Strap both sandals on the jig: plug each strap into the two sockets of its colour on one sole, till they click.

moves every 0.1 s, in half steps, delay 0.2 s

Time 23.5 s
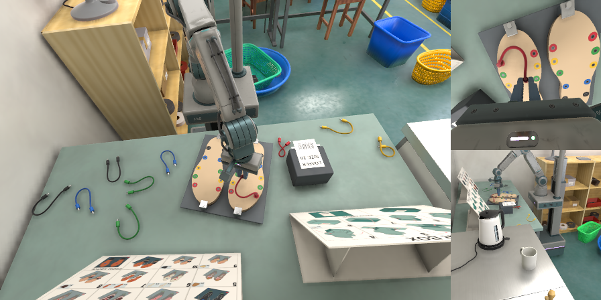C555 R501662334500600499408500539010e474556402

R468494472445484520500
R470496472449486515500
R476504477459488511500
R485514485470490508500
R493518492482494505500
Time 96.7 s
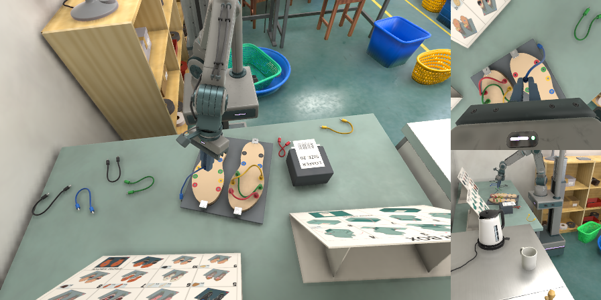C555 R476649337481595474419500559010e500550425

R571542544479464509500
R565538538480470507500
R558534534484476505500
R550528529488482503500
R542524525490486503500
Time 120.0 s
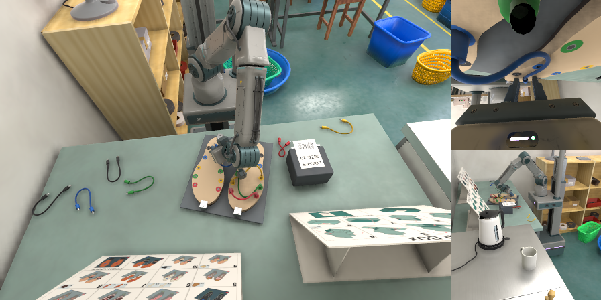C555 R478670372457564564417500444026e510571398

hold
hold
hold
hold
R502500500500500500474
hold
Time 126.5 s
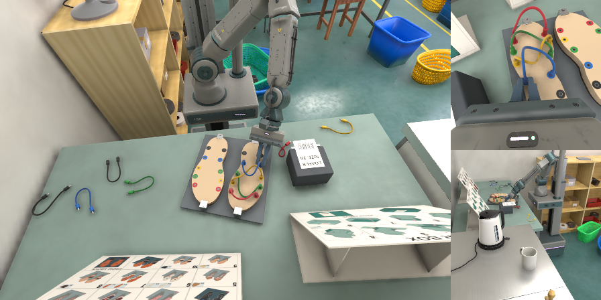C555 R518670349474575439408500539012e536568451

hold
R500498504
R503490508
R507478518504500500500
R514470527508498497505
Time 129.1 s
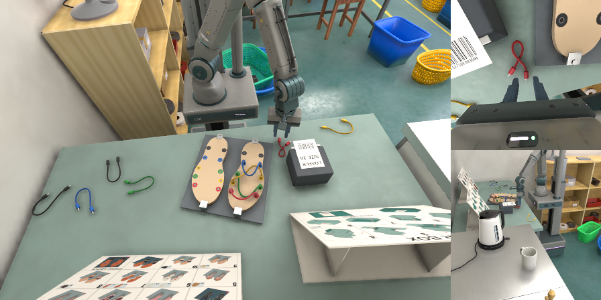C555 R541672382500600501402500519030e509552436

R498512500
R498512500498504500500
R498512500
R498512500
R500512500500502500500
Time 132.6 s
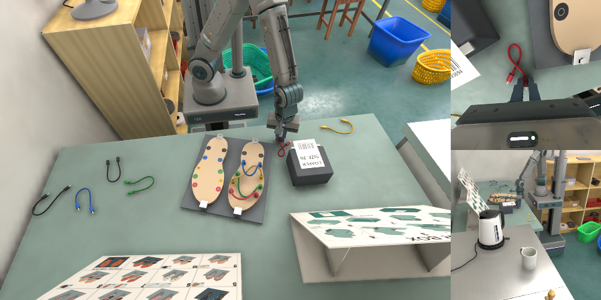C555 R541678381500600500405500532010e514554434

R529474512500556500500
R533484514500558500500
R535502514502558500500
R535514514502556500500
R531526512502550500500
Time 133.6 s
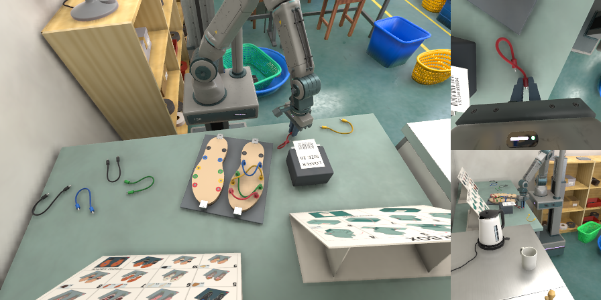C555 R554677386500600500462500592010e524559444

hold
R500502500500500500516
hold
hold
hold
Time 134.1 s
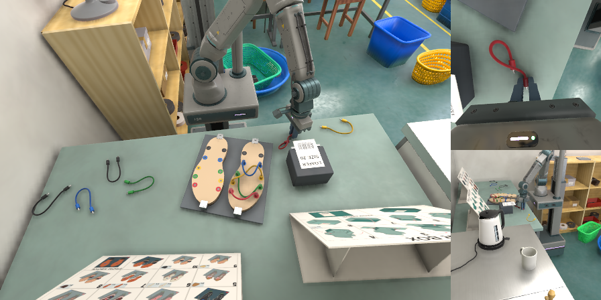C555 R555680387500600500467500594016e526561444

hold
hold
hold
hold
hold
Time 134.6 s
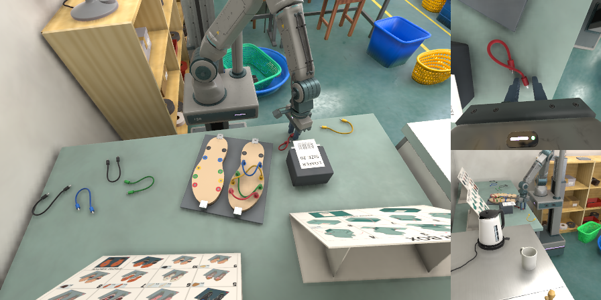C555 R555680387500600500466500594026e526561444

hold
hold
hold
hold
hold
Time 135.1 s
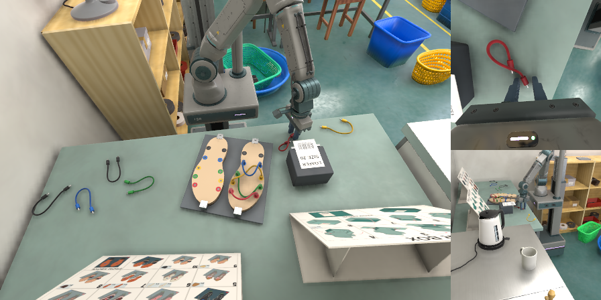C555 R555680387500600500466500594026e526561444

R500490500
R500480500
R500468500502500496500
R498462500503500490504
R494466496508500475500
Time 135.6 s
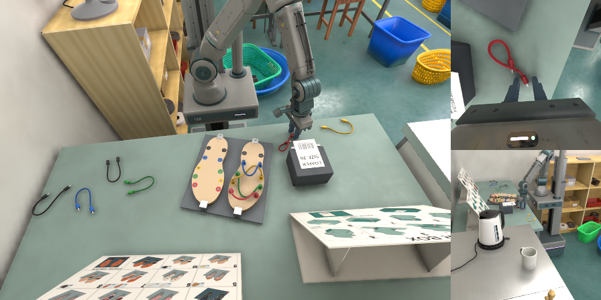C555 R555678387500600500466500594026e525560445

R492476497512500463506
R490488495517498455500
R492494497519498451504
R492498495521498449500
R490496495519498447504
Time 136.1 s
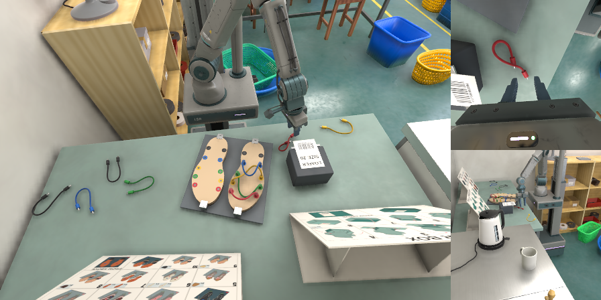C555 R554671386522597508466500594035e512553438

R492498495519498449500
R492498495517498451500
R496498494514498461500e506524445
R496498496508498473500
R498498500505498488500
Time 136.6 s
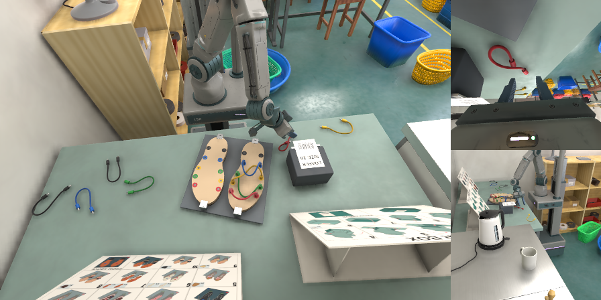C555 R552671385561576523465500594043e505554421

R498500500502500496500
hold
hold
hold
R500500500500500500486
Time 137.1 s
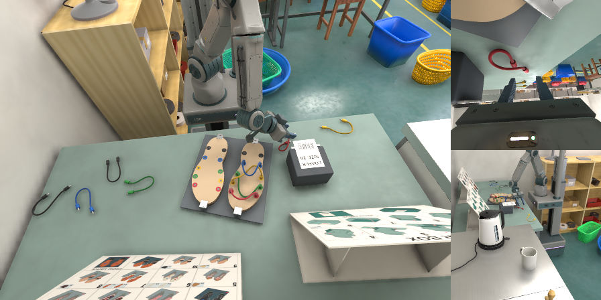C555 R551671385569567526464500593043e505557416

R502504500500498500500
R504508502
R504510502500496502500
R504510504500496502500
R504510504500496502500
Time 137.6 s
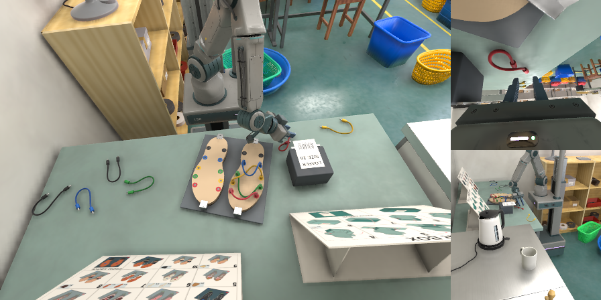C555 R552672385569567527463500593029e506557415

R506512504498496502500
R506512502498496502500
R506512502
R504510502500496502500
R504510504
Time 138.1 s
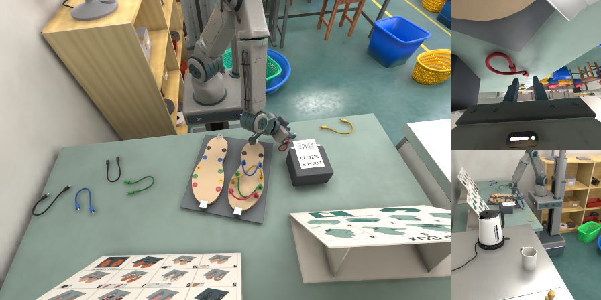C555 R553674386567568529460500592029e508559414

R504510502
R502510502
R502508502
R502508502
R504510502
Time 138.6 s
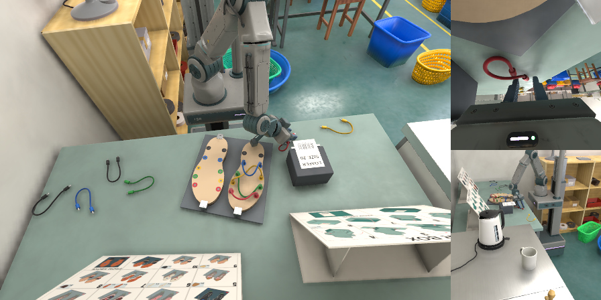C555 R554677386566569530458500591029e510561413

R502510500
R502510502
R500500500
hold
hold
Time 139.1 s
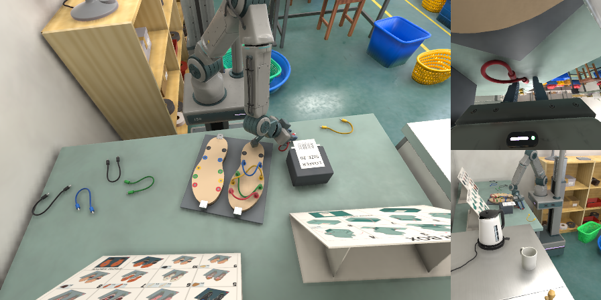C555 R554678386566569530458500591029e511561412

hold
hold
hold
R496500506500500500492
R495500512
R495500512
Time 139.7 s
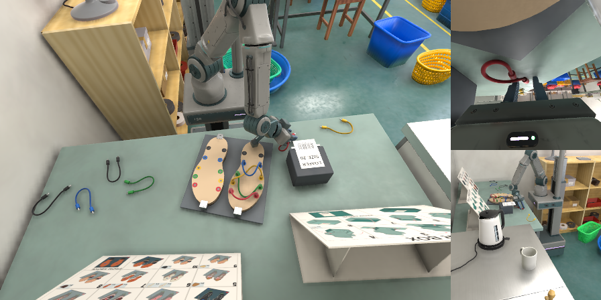C555 R554678386566569530458500591026e511561412

R498500506500498500479
hold
hold
hold
hold
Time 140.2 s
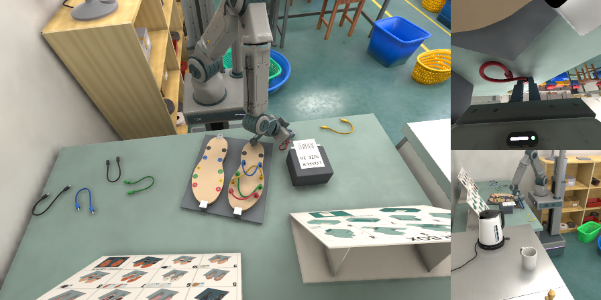C555 R554678388566569531458500591010e510561413

hold
R498492498498498502500
R498482494498494504500
R495466492496490506500
R495454488495486508500
R493438486493480510500
R491424485491476515500
R489410481489472517500
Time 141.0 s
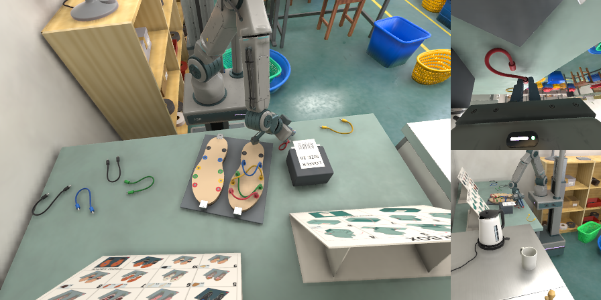C555 R553673387561572533452500588010e508557417

R486398477487468519500
R480392475483464519500
R473392478481462519500e475480540
R459400483479460517500
R447412485479460517500
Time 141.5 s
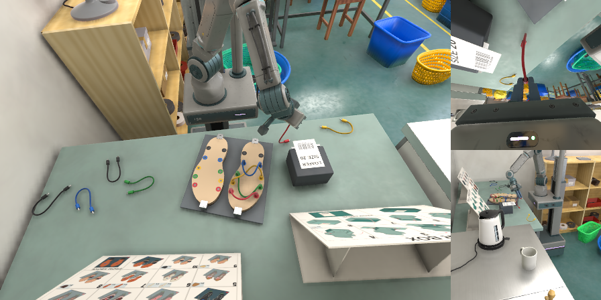C555 R550650381541583538432500573010e500550427

R431424488477460516500
R417434491477460516500
R404446498475460514500
R394458501475460512500
R386470503473460510500
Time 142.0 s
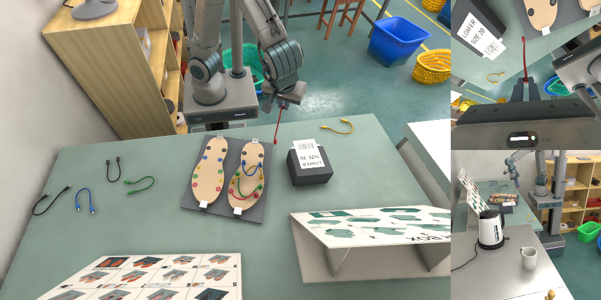C555 R535628378516594530411501546010e490545436

R382484504472460508500
R388502505472460506500
R394516505472460504500
R404532502472460502500
R412546498472462500500e415510546
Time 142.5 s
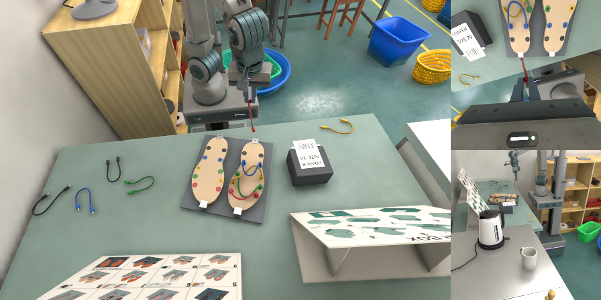C555 R507622379502599510401501512010e468541448

R423560491470462498500
R433566480470462496500
R440572468470462494500
R447574453469464492500
R450570441469464490500e480502475
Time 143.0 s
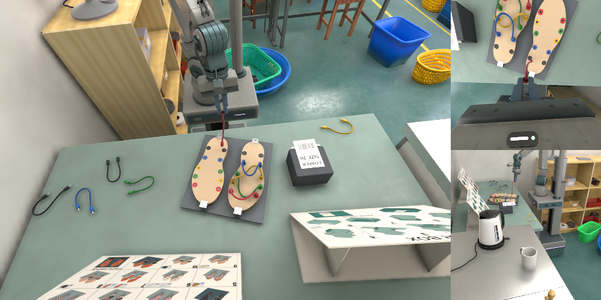C555 R486634377504599486402501478010e449544459

R454560433469466488500e477504457
R459546428471468486500
R463534430475474488500
R465528428477476487500
R461530422479476485500
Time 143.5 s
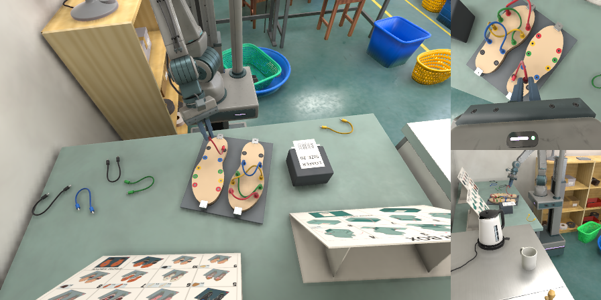C555 R474650363521591466414501449010e442545452

R461534418481478483500
R463534424483480485500
R468530434485484489500
R472524444490488493500
R477518453494492494500
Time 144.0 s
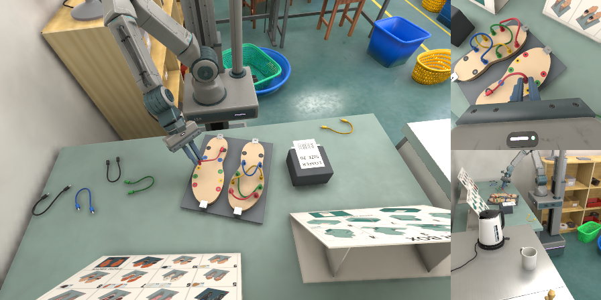C555 R466659345541581457427501432010e413561437

R484514467496494496500
R488510477
R491506485
R495504490
hold
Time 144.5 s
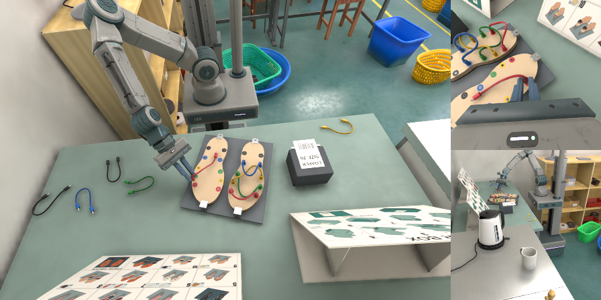C555 R460663334548576456432500427010e401574429

hold
hold
hold
hold
hold
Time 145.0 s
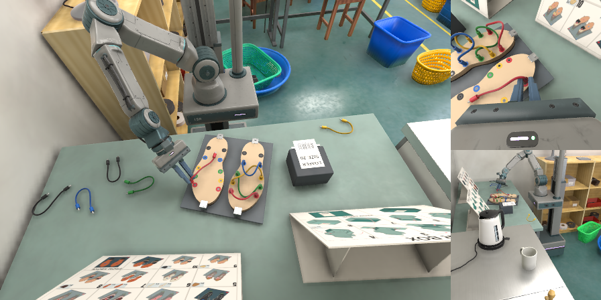C555 R460664333547576456432500427010e401574428

hold
hold
hold
hold
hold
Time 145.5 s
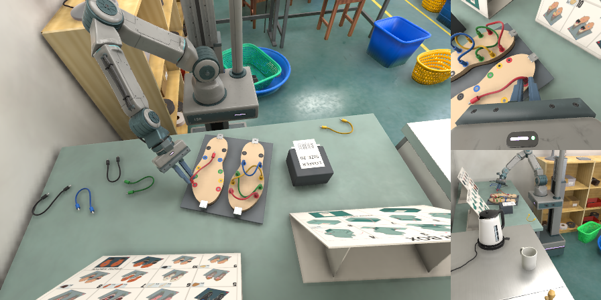C555 R460664333547576456432500427010e401574428

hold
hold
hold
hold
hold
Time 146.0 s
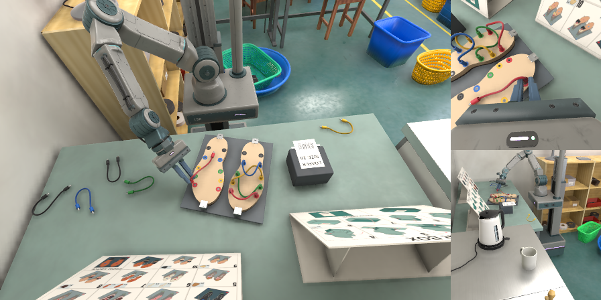C555 R460664333547576456432500427010e401574428

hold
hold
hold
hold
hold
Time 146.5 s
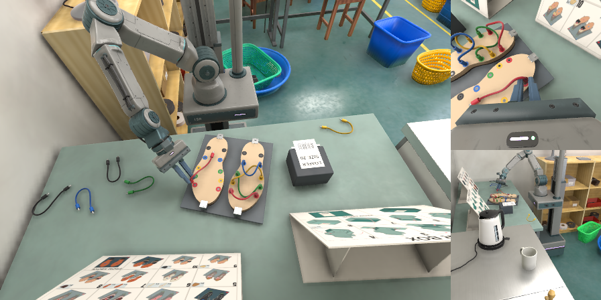C555 R460664333547576456432500427010e401574428

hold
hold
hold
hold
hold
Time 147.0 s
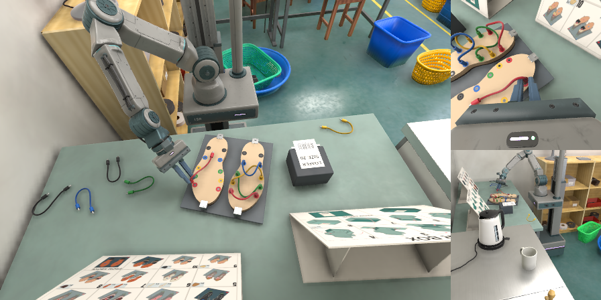C555 R460664333547576456432500427010e401574428

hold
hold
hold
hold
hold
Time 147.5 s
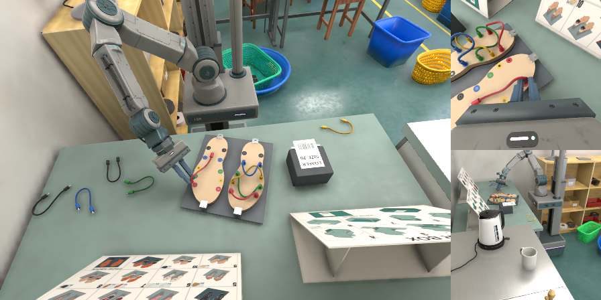C555 R460664333547576456432500427010e401574428

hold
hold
R502492506
R507484514
R512474523502498502500
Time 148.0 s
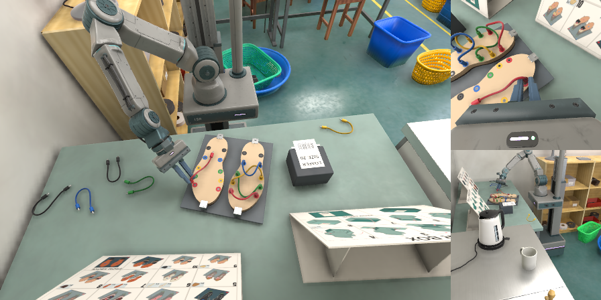C555 R460664333547576456432500427010e401574428

R516464531504498504500
R523452539504498504500
R527440548504496506500
R532428560504496506500
R534416568507494508500
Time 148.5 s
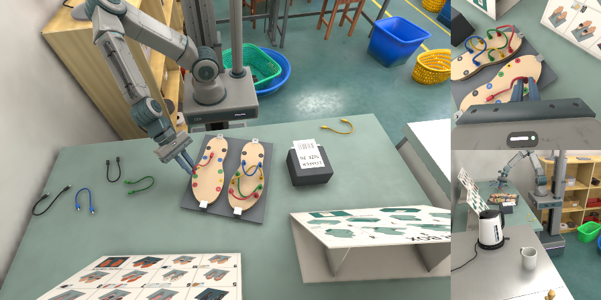C555 R463657339546578458432500426010e405568435

R539410574507494508500
R539412574509494507500
R537428572509494507500
R532446568509494507500
R528472562507494508500
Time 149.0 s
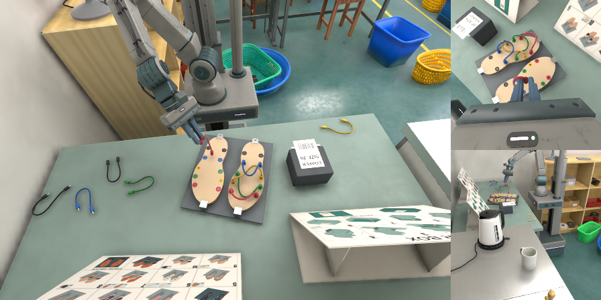C555 R471636355542583463435499424010e417557454

R524496559507494508500
R517520545506494506500
R510538527
R500556506502496500500
R493568488500496498500
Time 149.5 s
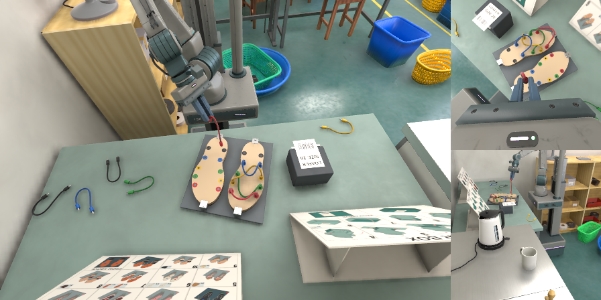C555 R478631370538588470439499421010e422555465

R482572467496494496500
R475568452494496494500
R468558434491496491500
R463548418491496489500
R458542413491498487500
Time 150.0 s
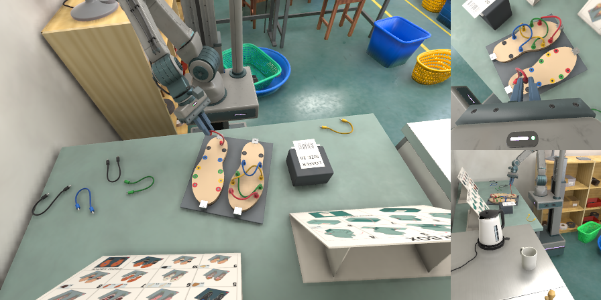C555 R476647366541586471442500418010e418556455

R456538413491498487500
R461534420491498491500
R463530426491498493500
R472526438494500494500
R475522450496500494500
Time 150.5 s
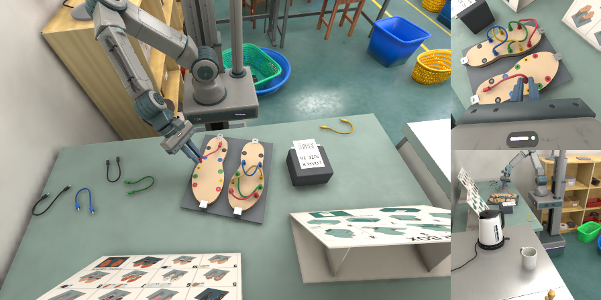C555 R466658346551579467445501416010e403570436

R482516463
R486512475
R491508485
R493504488
R498502494
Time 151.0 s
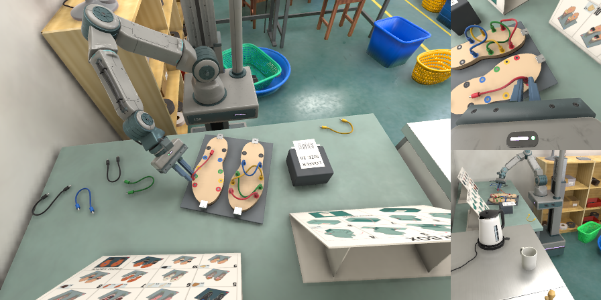C555 R461663334555576465446500416010e396580428

hold
hold
hold
hold
hold
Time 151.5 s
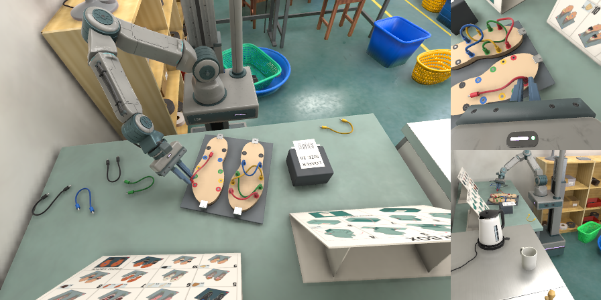C555 R460664333554576465446500416010e396581427

hold
hold
R500504500500500498500
R502508500498500496500
R502510502498500496500
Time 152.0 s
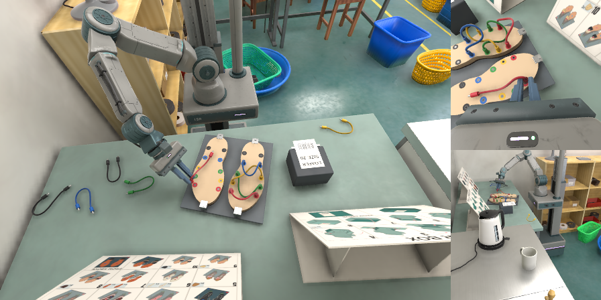C555 R460664333554576465446500416010e396581427

R504510502498500496500
R504512502498500496500
R502512500498500496500
R500510500
R500510502
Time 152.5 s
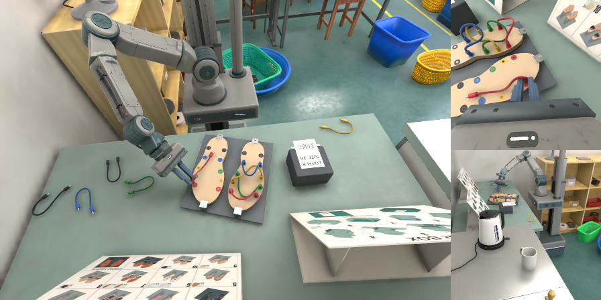C555 R461666333557574463446500416010e394584427

R502512502
R500512500
R500512498
R500512498
R500514500
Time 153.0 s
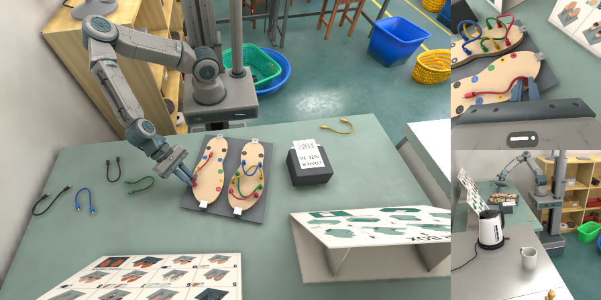C555 R461669333558573463446500416010e393586426

R500516500
R500516498
R500518498
R500522498
R500528498
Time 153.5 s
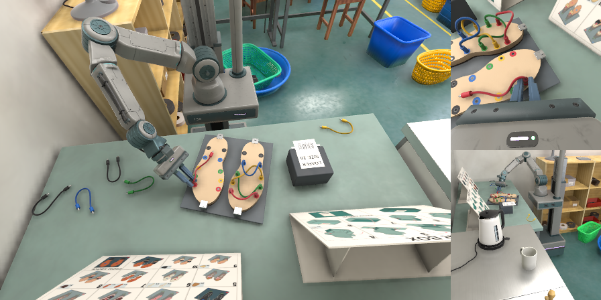C555 R461671333558572462446500416010e392588425

R500532498
R498538498
R500504496502500500500
R500504496504500504500
hold
